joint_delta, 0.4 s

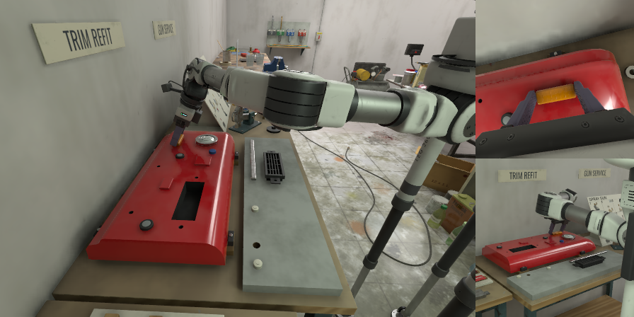R joints -23 97 95 82 104 75 -65, 890 -172 937, 41 2 -91, 5 -100 0, 70. Torso joints 635. Base. Camera 643 512 1275, 6 -86 -51, -100 -8 3

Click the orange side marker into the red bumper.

R505484514491505491501490 T498 B500500500
